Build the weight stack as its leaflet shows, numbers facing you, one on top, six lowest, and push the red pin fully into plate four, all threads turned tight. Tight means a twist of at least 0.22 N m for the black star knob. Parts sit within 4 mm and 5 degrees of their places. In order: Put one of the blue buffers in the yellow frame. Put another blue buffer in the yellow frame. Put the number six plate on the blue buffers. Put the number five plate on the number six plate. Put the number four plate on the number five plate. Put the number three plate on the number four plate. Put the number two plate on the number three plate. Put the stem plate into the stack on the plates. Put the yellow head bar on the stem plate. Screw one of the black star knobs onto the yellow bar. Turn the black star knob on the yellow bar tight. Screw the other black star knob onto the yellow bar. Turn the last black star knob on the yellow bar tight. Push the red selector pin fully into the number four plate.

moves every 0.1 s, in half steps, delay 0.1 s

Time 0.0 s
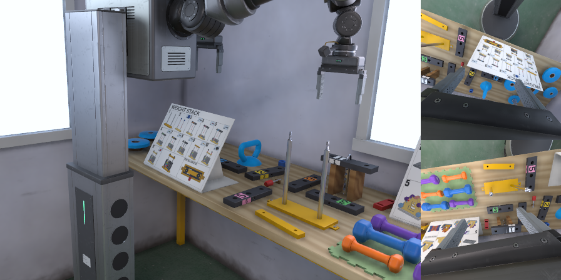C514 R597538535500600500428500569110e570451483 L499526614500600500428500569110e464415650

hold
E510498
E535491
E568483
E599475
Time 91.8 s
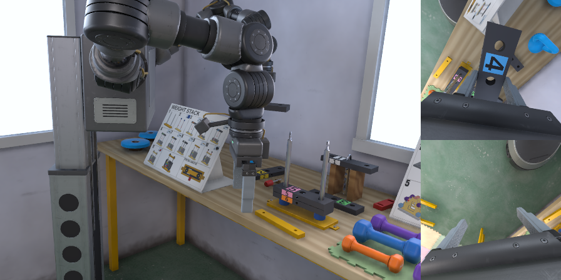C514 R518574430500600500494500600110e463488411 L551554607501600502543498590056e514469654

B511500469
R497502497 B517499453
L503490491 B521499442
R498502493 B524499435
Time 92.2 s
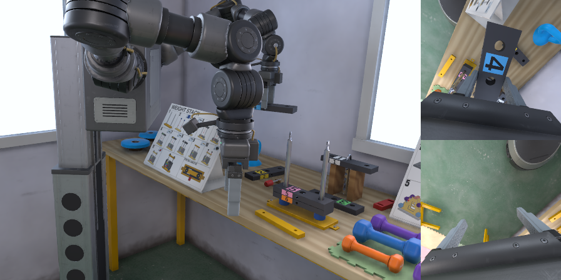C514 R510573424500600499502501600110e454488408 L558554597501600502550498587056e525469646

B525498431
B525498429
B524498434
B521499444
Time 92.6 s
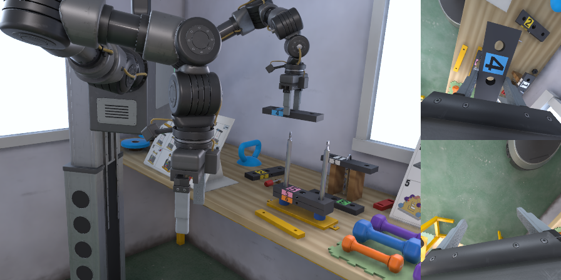C514 R491573407500600500523500597110e432488404 L573554567501600502567498575056e550469622

B517499455
L498490504 B511500469
R498496504 B506500484
R498496506 L494488508
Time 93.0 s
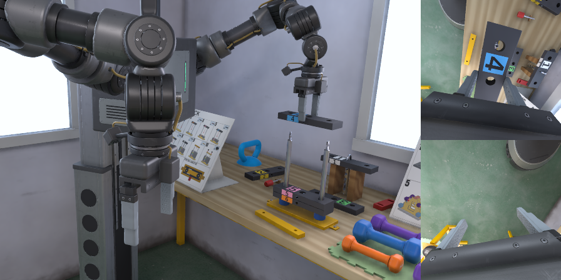C514 R476574398500600500536500593110e417488404 L580554545501600502576498564056e565469603

hold
hold
hold
L498490498500498500500
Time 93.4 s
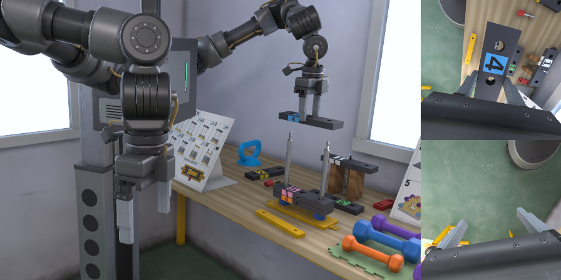C514 R475573399500600500537500593110e417488404 L580554545502600502577498564056e566469603

hold
hold
hold
hold
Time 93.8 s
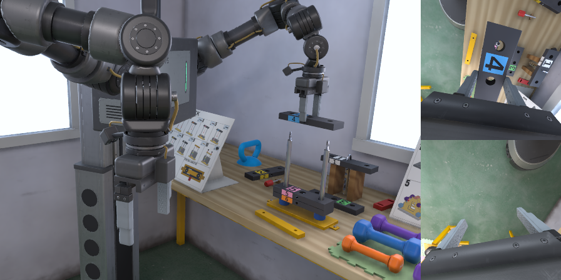C514 R475574399500600500537500593110e417488404 L580554545501600502576498565056e566470603

hold
hold
Le494490498
L496492500e492488496
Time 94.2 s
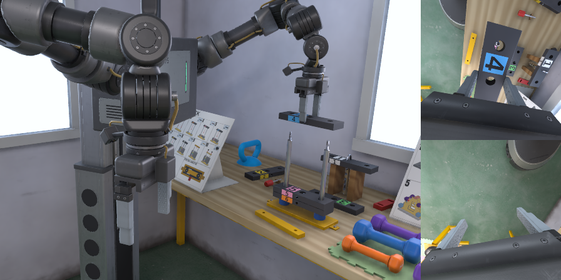C514 R475574399500600500537500593110e417488404 L580554545501600502576498565056e566470603

L496496500e492488496
L496500500e496494496
L498502502e500498498
L498506500e502504498
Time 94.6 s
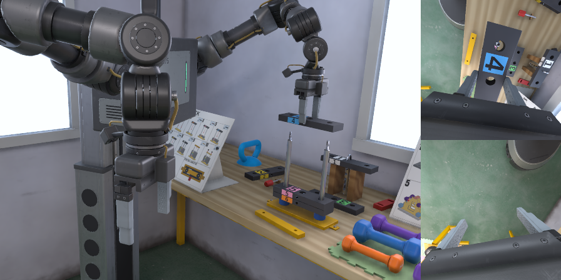C514 R475573399500600500537500593110e417488404 L579556545501600502576498565056e565469602

L498508500e504506498
L496510502e504508498
L494512502e506508500
L494510502e504508502
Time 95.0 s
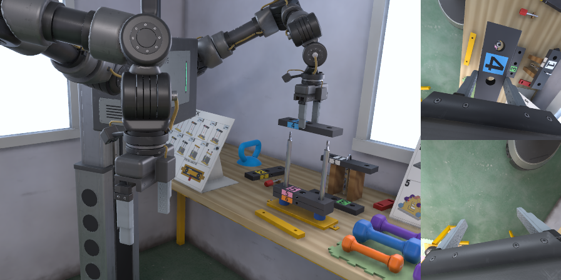C514 R475574399500600500537500593110e417488404 L579560545501600502576498565056e566471602

L496506502e504506502
L496500502e500502502
L496496500e498496500
Le498496500
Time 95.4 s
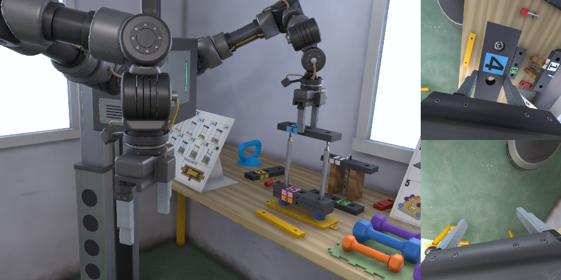C514 R475574399500600500537500593110e417488404 L579563545501600502576498565056e568473602

hold
hold
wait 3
L496488502
hold
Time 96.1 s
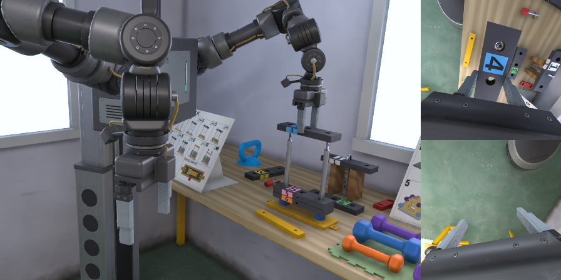C514 R475574399500600500537500593110e417488404 L579564545501600502576498565056e568473602

L496488502
hold
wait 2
L500490500
L504494502498498498500e498498502
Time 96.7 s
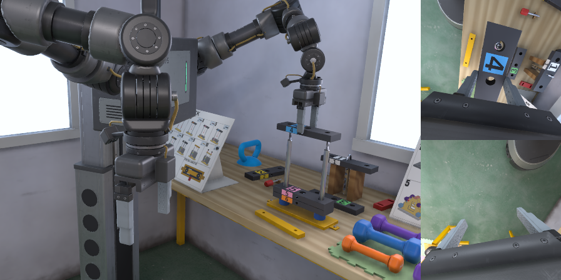C514 R475574399500600500537500593110e417488404 L579563546501600502576498565056e568473602

L504498504e500500504
L500500504e500500502
L498500502e502502498
L498500500e502502498
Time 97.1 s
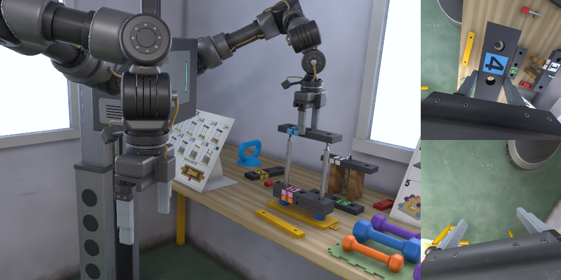C514 R475573399500600500537500593110e417488404 L580565546502600501576498565056e568474603

L498500500e502504498
L498500500e500502498
L496500500e500502498
L496500500e500502498
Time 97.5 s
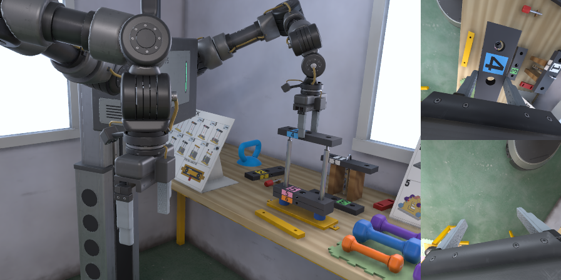C514 R475574399500600500537500593110e417488404 L580567546502600501576498565056e569476603

L496502500e502504498
L498500500e500500498
Le500498498
hold
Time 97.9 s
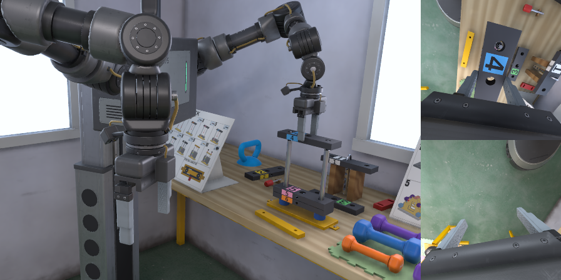C514 R475574399500600500537500593110e417488404 L580570546502600501576498565056e570477602

hold
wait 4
L498492502
L498496502
L498504502500502500500
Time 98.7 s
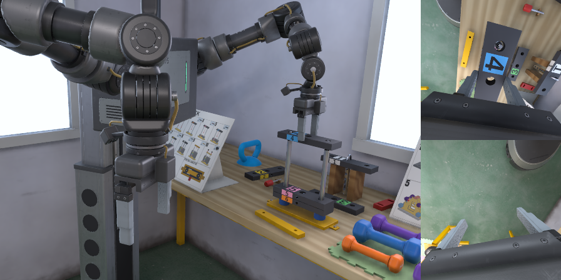C514 R475574399500600500537500593110e417488404 L580570546502600501576498565056e570477602

L498510500
L498522500e506514496
L498534500e510524493
L496550502500500498500e511532489
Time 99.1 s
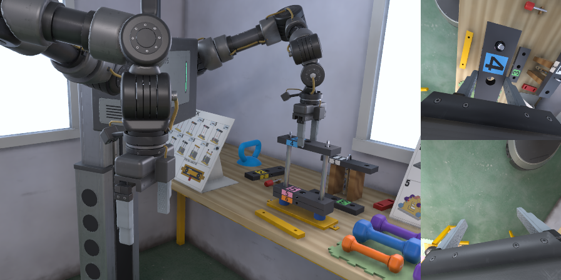C514 R475574399500600500537500593110e417488404 L580576546502600501576498565056e571480602

L496562502502500496500e513540483
L496570502504500496500e513546475
L498574502504500496500e510550471
L498576502504500496500e508550473
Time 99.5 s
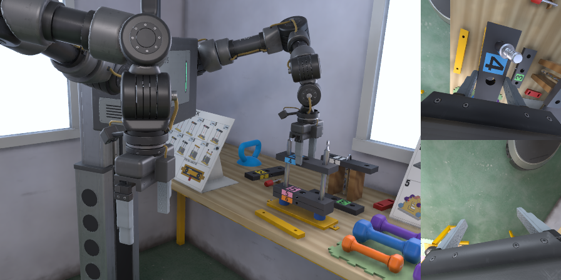C514 R475573399500600500537500593110e417488404 L580591546504600503576495564056e574489598

L498572502e509556477
L498560502e507550484
L498548502e508550496
L498530502e506542502
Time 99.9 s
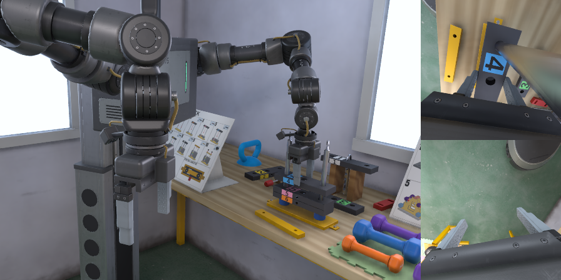C514 R475574399500600500537500593110e417488404 L580607546505600504576493564056e576501594

L498514502e502526500
L498502502e500510498
L498494502500498498500e500502500
Le500498496
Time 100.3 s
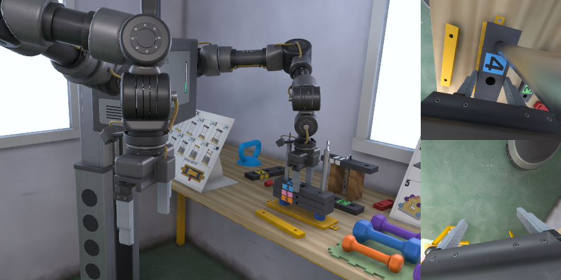C514 R475573399500600500537500593110e417488404 L580612546505600504576494564056e577508594

hold
hold
L498490500500500500500
hold
hold
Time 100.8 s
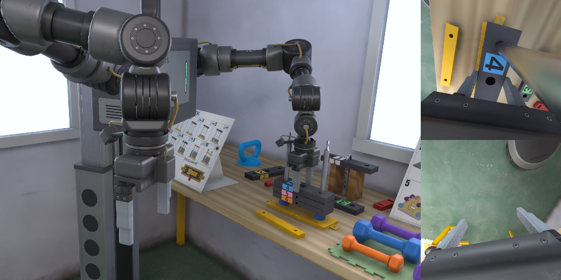C514 R475574399500600500537500593110e417488404 L580612546505600504576494564056e577509595

hold
L498498500500500500516
hold
hold
hold
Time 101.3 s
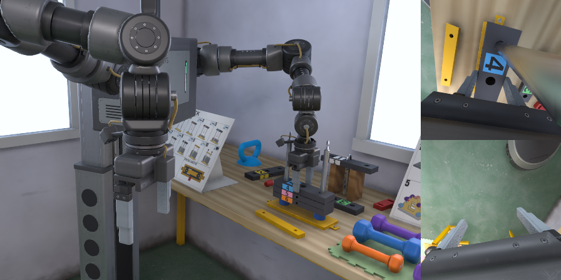C514 R475573399500600500537500593110e417488404 L580612546504600503576495564062e577509595

hold
L500494502
L500484502502498498500
L500460502
